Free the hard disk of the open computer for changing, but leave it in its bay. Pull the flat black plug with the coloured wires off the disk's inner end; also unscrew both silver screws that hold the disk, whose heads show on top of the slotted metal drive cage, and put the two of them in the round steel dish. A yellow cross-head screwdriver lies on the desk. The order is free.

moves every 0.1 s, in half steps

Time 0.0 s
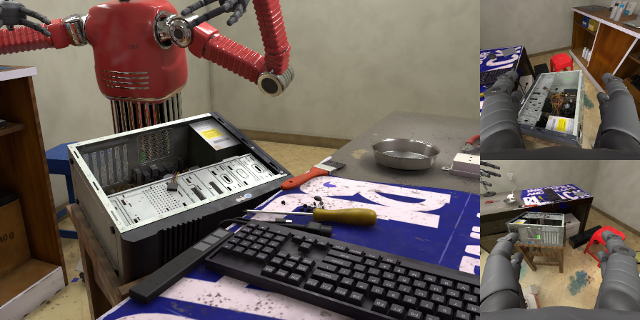C519 R340511572559539429423500437126t518426647i518574647m482574647r482426647e254527664 L477505539441540430426507567126t518574647i518426647m482426647r482574647e526555612

R502498501 L502498501
R510496493t500504500i500496500m500496500r500504500 L500498497502496501500t500496500i500504500m500504500r500496500
R526492477501498498500t500507500i500493500m500493500r500507500 L497502490504490501500t500493500i500508500m500508500r500492500
R547486458501494498500t500510500i500491500m500491500r500509500 L493506483507480500500t500490500i500510500m500510500r500490500
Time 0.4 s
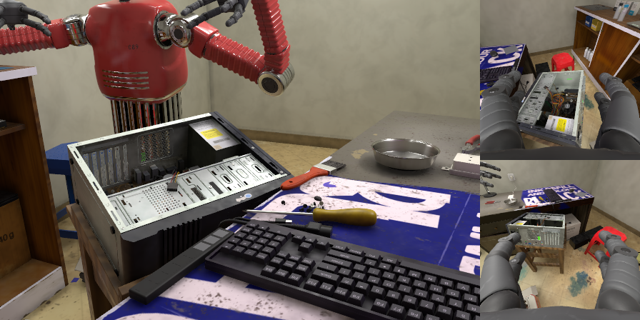C519 R344510569560539430423501436120t518432647i518568647m482568647r482432647e255527660 L477505537444542428423505563120t518568647i518432647m482432647r482568647e526554612

R566482442502492497500t500510500i500490500m500490500r500510500 L490508473510472500500t500490500i500510500m500510500r500490500
R579480431502492497500t500508500i500490500m500490500r500510500 L488510469513468499500t500492500i500510500m500510500r500490500
R587480427502490497500t500506500i500490500m500490500r500510500 L487512466514466498500t500494500i500510500m500510500r500490500
R586480428502490497500t500505500i500489500m500489500r500511500e563484402 L490512466513466499500t500495500i500511500m500511500r500489500
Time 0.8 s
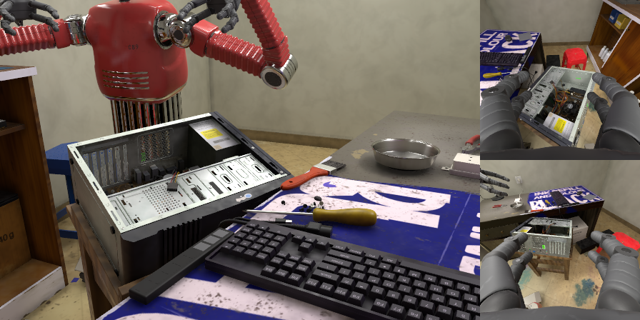C519 R360507555565539435428504430096t518443647i518555647m482555647r482445647e265526639 L475508530462549422410501544097t518557647i518445647m482445647r482555647e528548611

R585478426502492497500t500506500i500489500m500489500r500511500e565480409 L488510465513464499500t500494500i500511500m500511500r500489500
R586478424502492497500t500507500i500490500m500490500r500510500e572480414 L488510465513464499500t500493500i500511500m500511500r500489500
R585480426503490495500t500508500i500496500m500496500r500504500e577482420 L487512466513464499500t500492500i500511500m500511500r500489500
R584478427503490495500t500508500i500496500m500496500r500504500 L487510466513464499500t500492500i500511500m500511500r500489500
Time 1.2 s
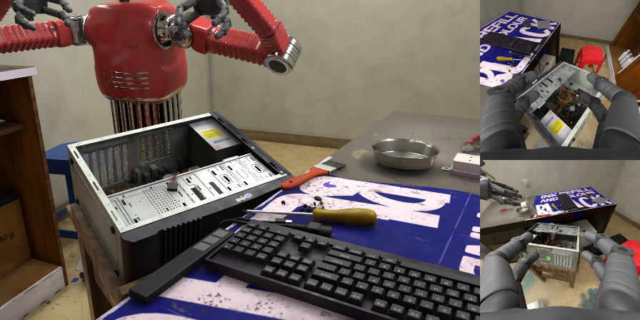C519 R378503539571539441433508426077t518452647i518545647m482545647r482455647e279522621 L473511523482557419402498520074t518548647i518459647m482459647r482541647e531536607

R585478426501492496500t500497500 L488510465514464500500t500492500i500511500m500511500r500489500
R586478424501492496500t500505499i500484498m500484498r500516498 L488512465514464500500t500491500i500512500m500512500r500488500
R586480424502492497500t500500499i500499500m500499500r500501500 L487512463514464500500t500492500i500512500m500512500r500488500
R584478427502492497500t500504500i500503500m500503500r500497500 L487510463514466498500t500491500i500512500m500512500r500488500
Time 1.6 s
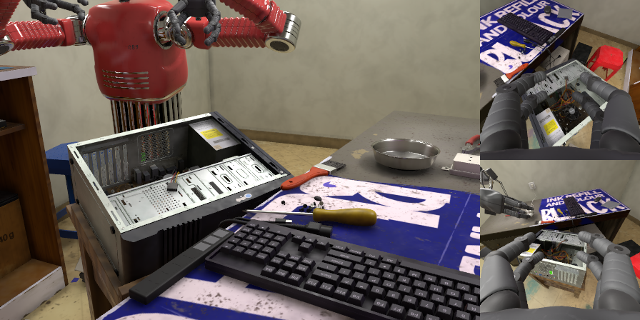C519 R396499524575539447439511422068t518454646i518538647m482538647r482462647e299518607 L471515515503565424400497494049t518538647i518473647m482473647r482527647e530518600

R586476424503492495500t500502500 L487510463514464498500t500490500i500506500m500506500r500494500
R581478428502492494500 L488512465513464499500t500489500i500506500m500506500r500494500
R576480431501492496500 L488510465514464500500t500489500
R560484444500494497500 L490510463514466500500t500494500
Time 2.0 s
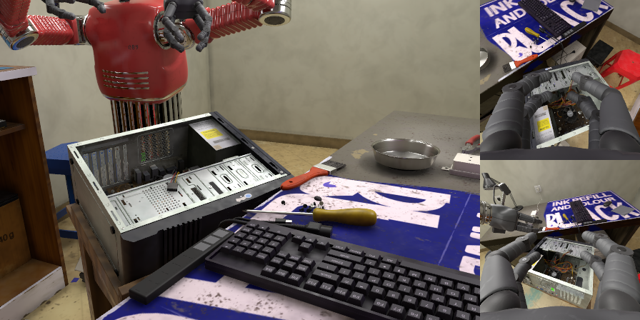C519 R412496510580538453445514418070t518457646i518543647m482543647r482457647e323512599 L469518507521572434405500469029t518524647i518480647m482480647r482520647e523498592

R545484461500496497500 L488510462514466500500t500494500
R526490477 L488512465513466499500t500496499i500505498m500505498r500495498
L489508467512468501500t500498500i500500499m500500499r500500499e443456456
R500496500500502500500 L490506476510476500500i500499500m500499500r500501500
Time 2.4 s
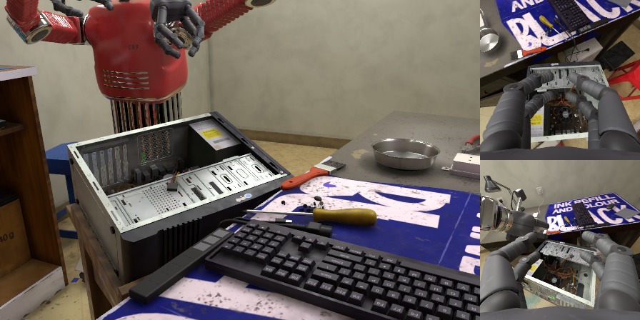C519 R417495505581537454446515417070t518457646i518543647m482543647r482457647e335507598 L467520500535578448415504448022t518520647i518482646m482482646r482518646e511485583

L494504484506484499500
L497500490503490500500
hold
hold
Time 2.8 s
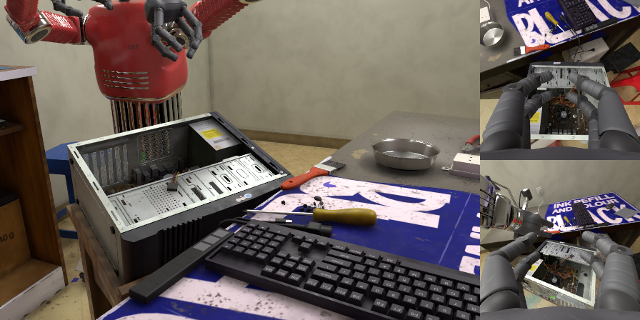C519 R417495505580537454445515418070t518457646i518543647m482543647r482457647e335507598 L467521498539579452418505443024t518520647i518481646m482481646r482519646e506482579

hold
R502496501
hold
hold
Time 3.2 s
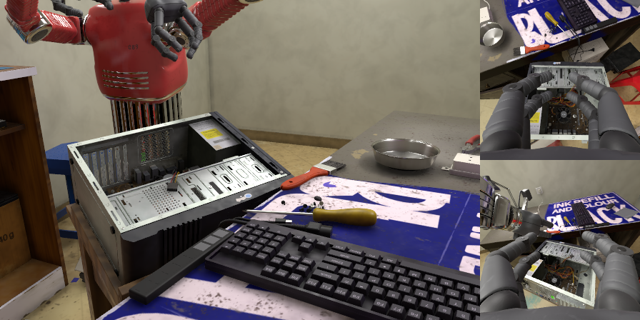C519 R417495505580537453445515418070t518457646i518543647m482543647r482457647e335507598 L467521498539579452418505443024t518520647i518481646m482481646r482519646e506482580

L502494504
hold
hold
hold
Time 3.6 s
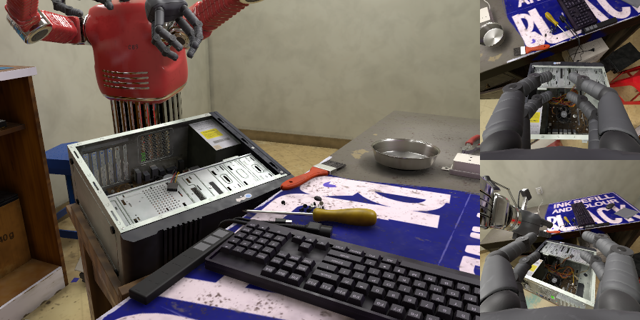C519 R417495505580537453445515418070t518457646i518543647m482543647r482457647e335507598 L467521498539579452418505443024t518520647i518481646m482481646r482519646e506482580

R499498502 L502498501
R499506502e494506498 L502506501e497494505
R500520500e491518496 L500518500e493492507
R500534500501500498500e489536492 L498532499e491502506
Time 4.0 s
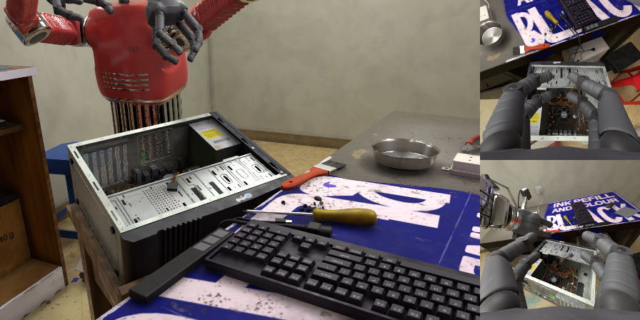C519 R417498505580537454445515418070t518457646i518543647m482543647r482457647e334509598 L467524498539579452418505443024t518520647i518481646m482481646r482519646e506481581

R498542499e488550489 L500542500e492512504
R498554499e484558488 L502554501503500500500e493520503
R500544500e487550488 L502544501e494524501
R502542501e487550488 L499540502e496528499
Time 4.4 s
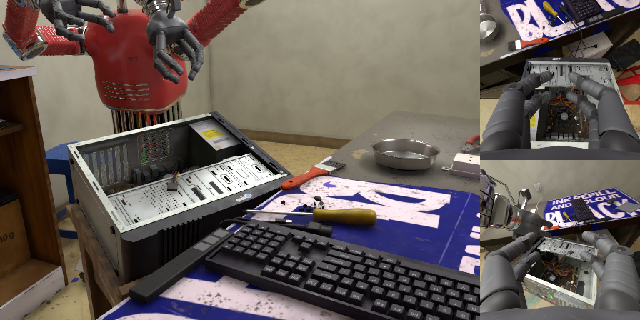C519 R417508504581537454445516418070t518457646i518543647m482543647r482457647e331519596 L467534498539579453418506443024t518520647i518481646m482481646r482519646e505485581

R500536503e489546487 L499536502e497532500
R500538503e488546489 L500538503e498532499
R499532502e490540490 L502534501e500530500
R500532503e491540489 L502532501e498530499
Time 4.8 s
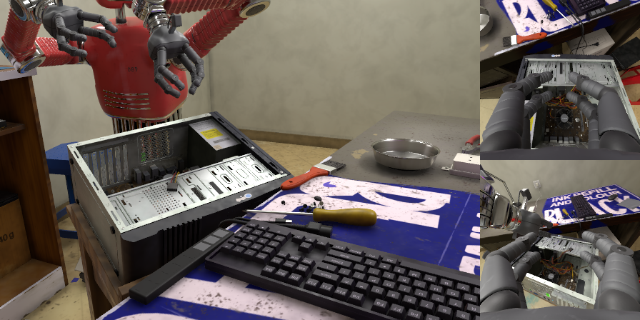C519 R417517504581537454445516418070t518457646i518543647m482543647r482457647e328529594 L467543498539579453418506443024t518520647i518481646m482481646r482519646e504491581

R500532500e489542487 L499532502e498532499
R502538501e488546486 L499538502e498536499
R502540501e488548486 L502540501e500540500
R502538504e488550486 L503540502e501540498
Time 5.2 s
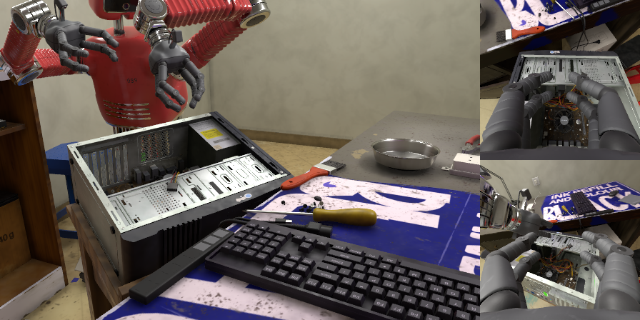C519 R417525504581537454445516418070t518457646i518543647m482543647r482457647e326538591 L467551498539579453418506443024t518520647i518481646m482481646r482519646e504498581

R500536503e488548486 L500536503e501538498
R500536503e488546486 L500536503e498536499
R500540503e488548486 L500538503e500538500
R502538504e488548486 L500540503e500538500
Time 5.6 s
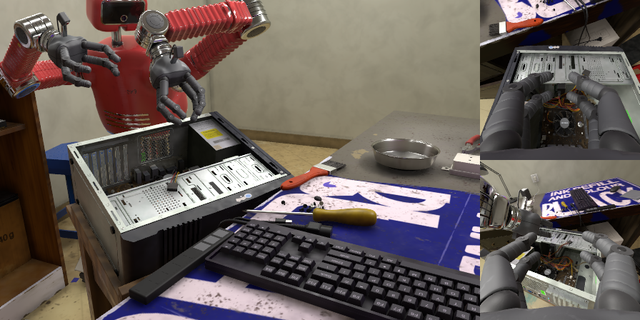C519 R417534504581537454445516418070t518457646i518543647m482543647r482457647e323548588 L467560498539579453418506443024t518520647i518481646m482481646r482519646e505506581

R502532504e488542486 L502534504e500536503
R501522506e490536486 L502522504497500500500e499532504
R501512506e493526490 L502512504e497520508
R503498507499500502500 L500500503e495502507
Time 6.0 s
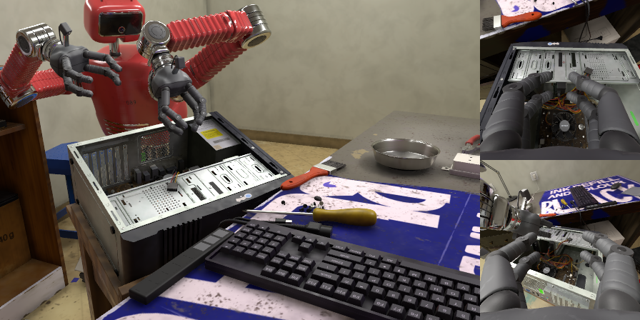C519 R417538505581537454445516418070t518457646i518543647m482543647r482457647e321555586 L467564498538579452418505443024t518520647i518481646m482481646r482519646e505513582

hold
L500496503
hold
hold
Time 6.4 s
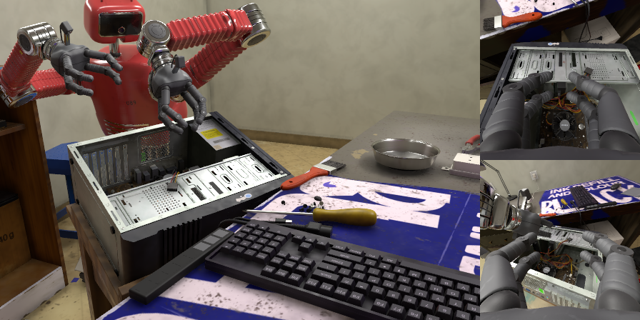C519 R417538505580537453445515418070t518457646i518543647m482543647r482457647e321555586 L467564498539579452418505443024t518520647i518481646m482481646r482519646e504512583

L499510504507498505500
L499526509513498509500
L497540510518498513500
L498550513523498516500
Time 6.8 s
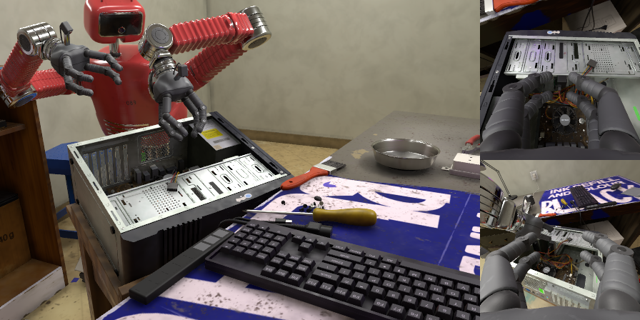C519 R417538505580537453445515418070t518457646i518543647m482543647r482457647e321555586 L466570500533586460419505442024t518520647i518481646m482481646r482519646e505514581

L497554515526498519500
L497554515526498519500
L494556515526498519500
L495554514524498517500
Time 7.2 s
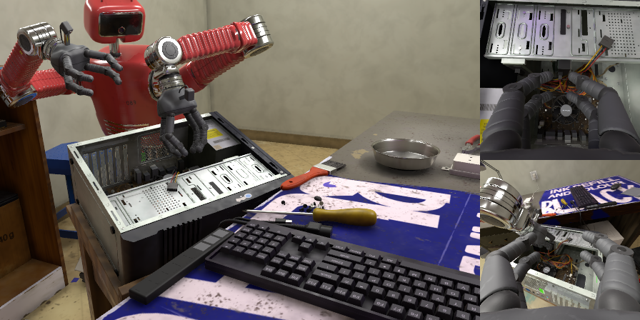C519 R417538505580537453445515418070t518457646i518543647m482543647r482457647e321555586 L465581503523594476419505442024t518520647i518481646m482481646r482519646e507519578

L496548512520500514500
L500540510513500509500
L500536507508500506500
L501532506
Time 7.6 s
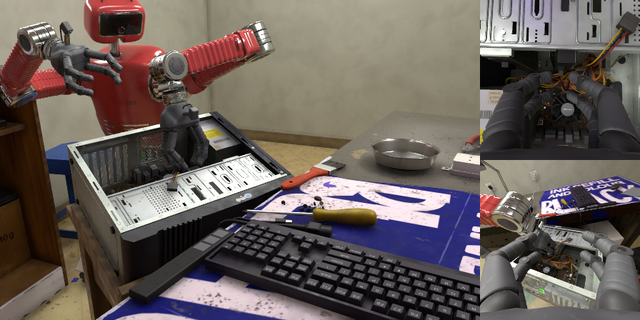C519 R417538505580537453445515418070t518457646i518543647m482543647r482457647e321555586 L464592505516598486419505442024t518520647i518481646m482481646r482519646e508523576

L500530503
L500526503
L500518503
hold
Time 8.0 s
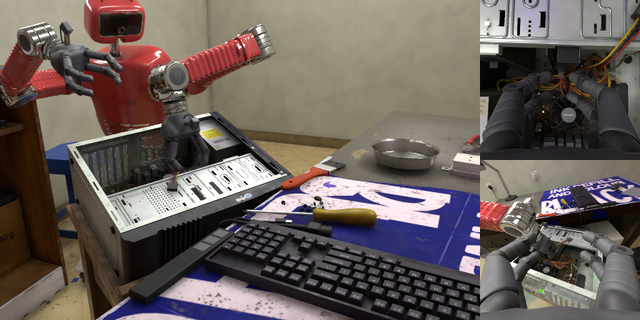C519 R417538505580537453445515418070t518457646i518543647m482543647r482457647e321555586 L465597505516598486419505442024t518520647i518481646m482481646r482519646e508525575

hold
hold
Lt500496500i500503500m500503500r500497500
Lt500494500i500505500m500505500r500495500
Lt500494500
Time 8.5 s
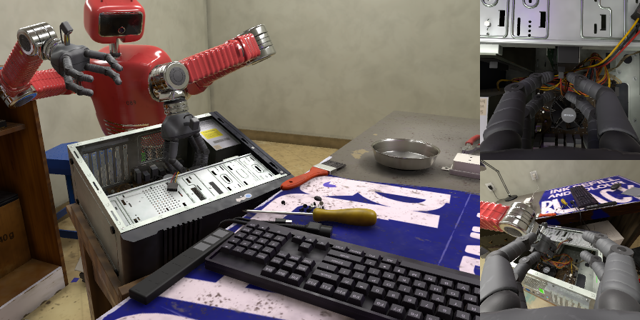C519 R417538505580537453445515418070t518457646i518543647m482543647r482457647e321555586 L465597505516598486418505442016t518516647i518484646m482484646r482516647e508525575

Lt500494500i500505500m500505500r500495500
Lt500494500i500505500m500505500r500495500
Lt500494500i500505500m500505500r500495500
Lt500499500i500505500m500505500r500495500
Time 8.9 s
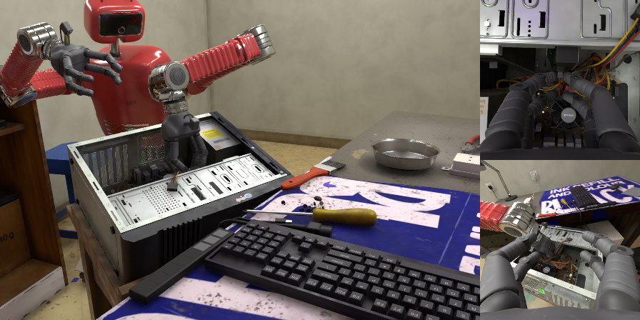C519 R417538505580537453445515418070t518457646i518543647m482543647r482457647e321555586 L465597505516598486418505442005t518510647i518489647m482489647r482511647e508525575

Li500505500m500505500r500495500
Li500500499m500505500r500495500
Lt500500499i500499499m500505500r500494499
Lm500506499r500493499
Lm500507499r500493499
Lm500507499r500492499
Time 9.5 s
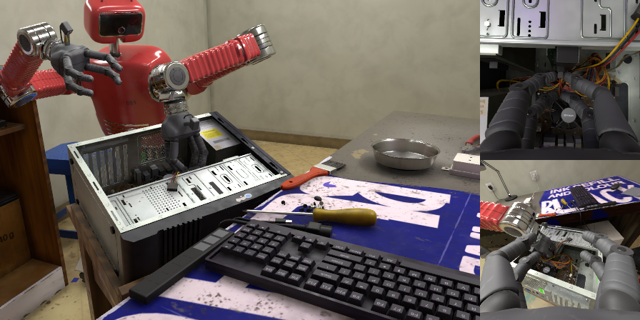C519 R417538505580537453445515418070t518457646i518543647m482543647r482457647e321555586 L465597505516598486418505442007t518511647i518489646m482493648r482508649e508525575

Lt500492497i500510496m500513494r500487493
Lt500481491i500525487m500528482r500472482
Lt500473484i500536476m500540470r500460470
L500496503t500473483i500537475m500539470r500460470
L499494504
L497492508
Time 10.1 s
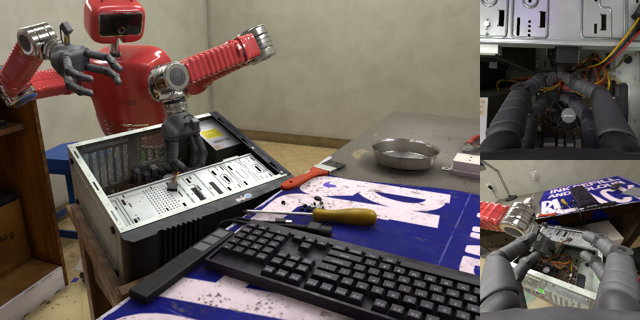C519 R417538505580537453445515418070t518457646i518543647m482543647r482457647e321555586 L465597505516598486418505442000t518508646i518492645m482496647r482505647e508526575

L495492511
L492492514
L490490517
L493496517
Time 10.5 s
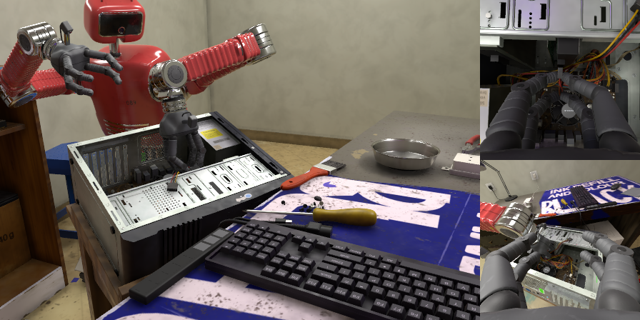C519 R417538505580537453445515418070t518457646i518543647m482543647r482457647e321555586 L463596508516598486418505442000t518508645i518492645m482496647r482505647e508525576

L493500520
L496502527
L496506529
R502496501 L500510527
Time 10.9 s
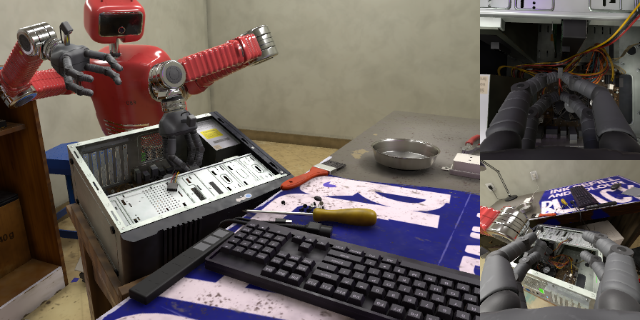C519 R417538505580537453445515418070t518457646i518543647m482543647r482457647e321555586 L462597512516598486418505442000t518508645i518492645m482496647r482505647e510526578

L501510523
L502508514e510516503
hold
hold
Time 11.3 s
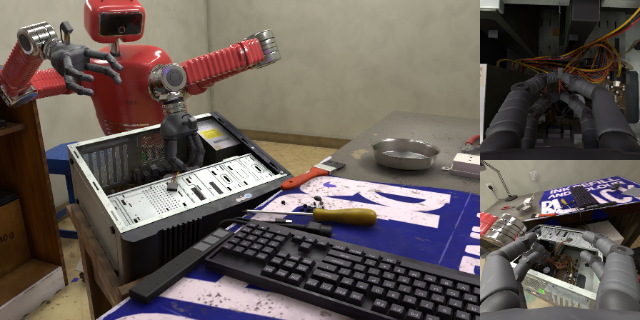C519 R417538505580537453445515418070t518457646i518543647m482543647r482457647e321555586 L462599515516598486418505442000t518508645i518492645m482496647r482505647e513529579

hold
Lt500474484
Lt500481489i500528483m500530479r500469479
Lt500495497i500510495m500509493r500490493
Lt500507501i500494501m500491499r500509499
Lt500509501i500491501m500488500r500512500
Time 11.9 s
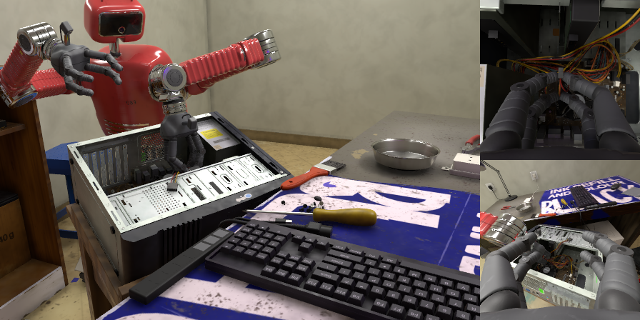C519 R417538505580537453445515418070t518457646i518543647m482543647r482457647e321555586 L462599515516598486418505442004t518511646i518491645m482493645r482507645e512529578

Lt500508501i500490502m500487501r500513501
Lt500504500i500494501m500492501r500508501
Li500499500m500498500r500502500
Lt500499500r500499500
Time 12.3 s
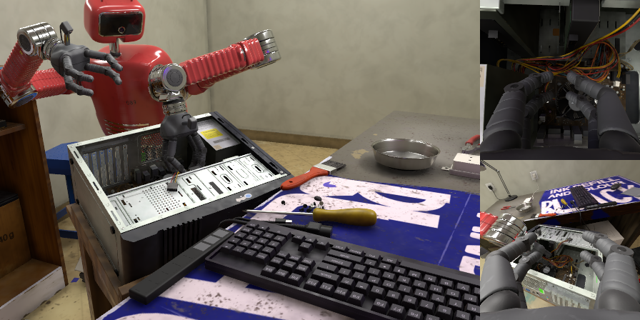C519 R417538505580537453445515418070t518457646i518543647m482543647r482457647e321555586 L462599515516598486418505442020t518518646i518482647m482482646r482518646e512529578

Lm500501500
hold
hold
L502494501
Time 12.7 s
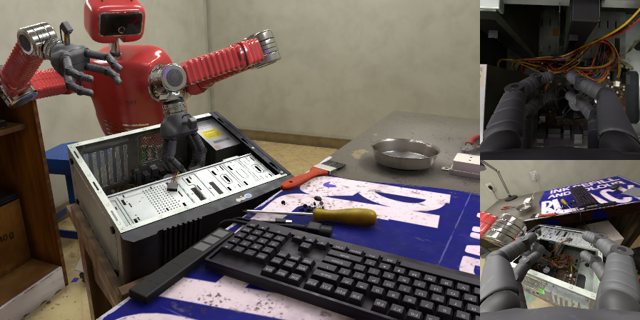C519 R417538505580537453445515418070t518457646i518543647m482543647r482457647e321555586 L462599515516598486418505442019t518517647i518483646m482483646r482517646e512529578

L502476497
L507454490
L509430484
L511414478
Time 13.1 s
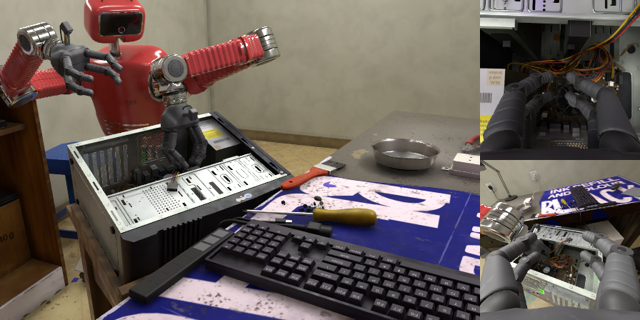C519 R417538505580537453445515418070t518457646i518543647m482543647r482457647e321555586 L463591513516598486419505442019t518517647i518483646m482483646r482517646e512526579

L511410474
L515414472498498499500
L521426464493498495500
L525438454490498493500
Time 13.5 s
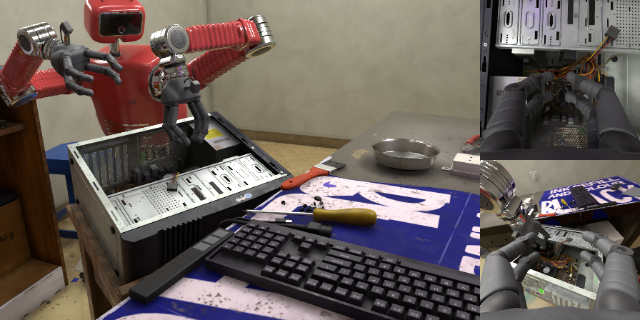C519 R417538505580537453445515418070t518457646i518543647m482543647r482457647e321555586 L466574507517597485419505441018t518517647i518483646m482483646r482517646e508519580

L534458438487498488500
L543474423482496484500
L550490410477494481500
L554498404472494480500
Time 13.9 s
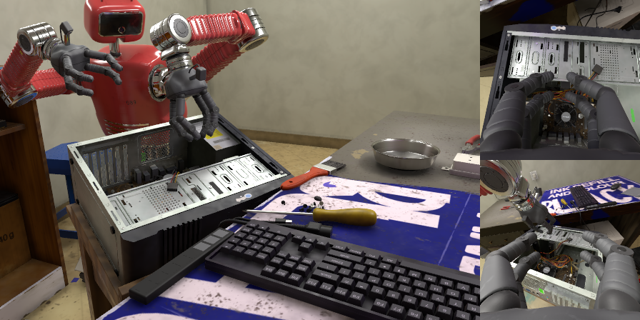C519 R417538505580537453445515418070t518457646i518543647m482543647r482457647e321555586 L475568491527593475421506439018t518517647i518483646m482483646r482517646e502515576

L557502400471494479500e475506470
L558504399471494479500
L558504399470494476500
L557502400470494476500
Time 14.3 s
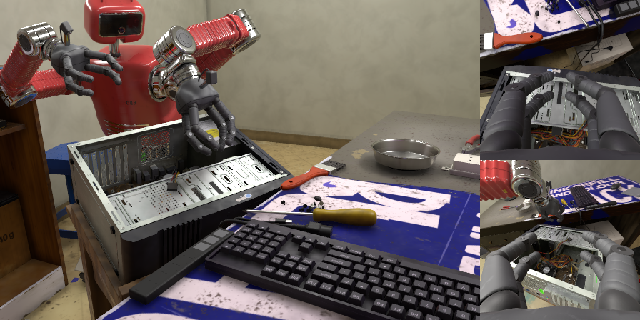C519 R417538505580537453445515418070t518457646i518543647m482543647r482457647e321555586 L487569470542582460425506434018t518517647i518483646m482483646r482517646e495515569

L558502399469494478500
L558506399471496479500
L558506399471496479500
L557506400471494479500
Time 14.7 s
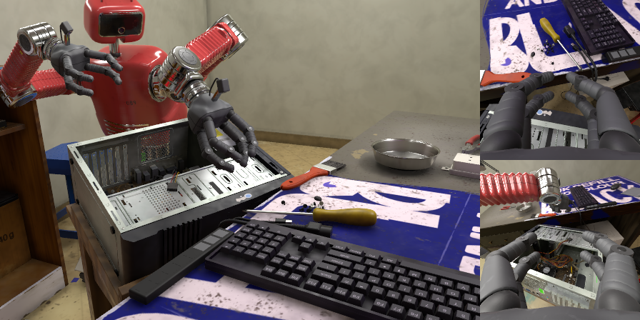C519 R417538505580537453445515418070t518457646i518543647m482543647r482457647e321555586 L499570449555565448429504430018t518517647i518483646m482483646r482517646e486520559

L553504405471494479500
L550504410474496479500
L539502432479498485500
L525500454485498490500
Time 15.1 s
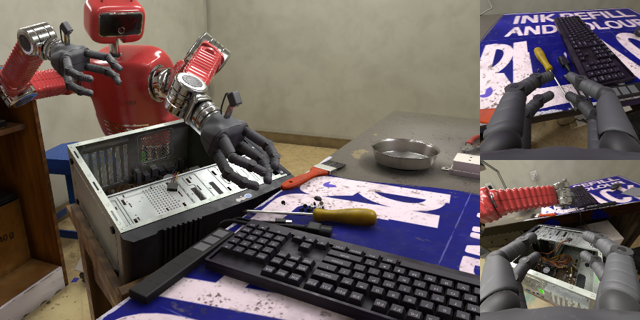C519 R417538505580537453445515418070t518457646i518543647m482543647r482457647e321555586 L509571431564548440431501427018t518517647i518483646m482483646r482517646e475531548

L515498476
hold
hold
L503496502498500499500
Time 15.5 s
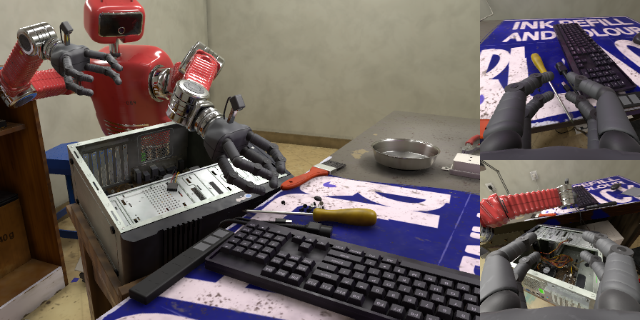C519 R417538505580537453445515418070t518457646i518543647m482543647r482457647e321555586 L511571428566545439432500427018t518517647i518483646m482483646r482517646e472535545

L502498501
hold
hold
hold
L507510497
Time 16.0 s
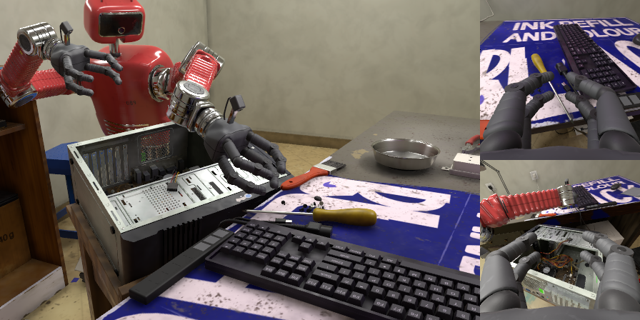C519 R417538505580537453445515418070t518457646i518543647m482543647r482457647e321555586 L511571428566544439432500427018t518517647i518483646m482483646r482517646e472535545

L512524494
L513536492
L513534492
L511528495
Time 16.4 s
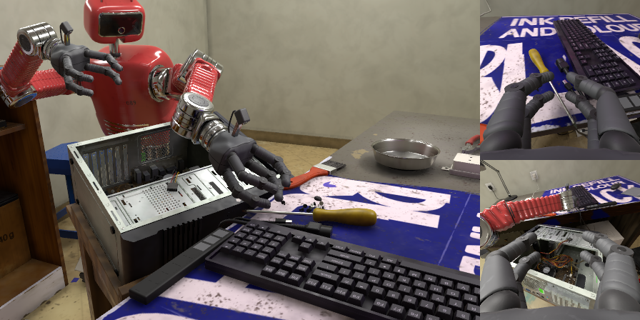C519 R417538505580537453445515418070t518457646i518543647m482543647r482457647e321555586 L513577426566544439432501427018t518517647i518483646m482483646r482517646e470541543

L507520497
L503516500
L502514501
hold
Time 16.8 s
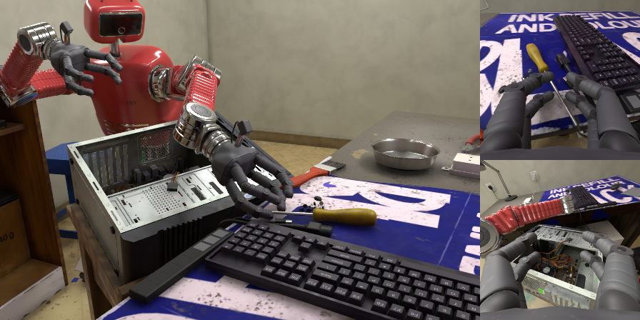C519 R417538505580537453445515418070t518457646i518543647m482543647r482457647e321555586 L514582425566544439432500427018t518517647i518483646m482483646r482517646e470544543

hold
hold
Lt500498500i500501500m500501500r500499500
Lt500495500i500505500m500505500r500495500
Lt500495500
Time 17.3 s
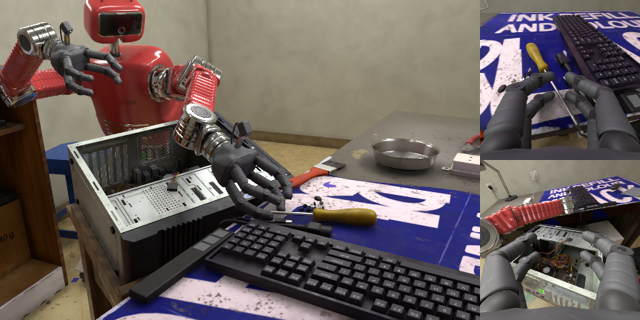C519 R417538505580537453445515418070t518457646i518543647m482543647r482457647e321555586 L514582425566544439432500427013t518514647i518485647m482485647r482516647e470544543

Lt500495500i500505500m500505500r500495500
Lt500495500i500505500m500505500r500495500
Lt500495500i500505500m500505500r500494500
Lt500495500i500505500m500505500r500494500
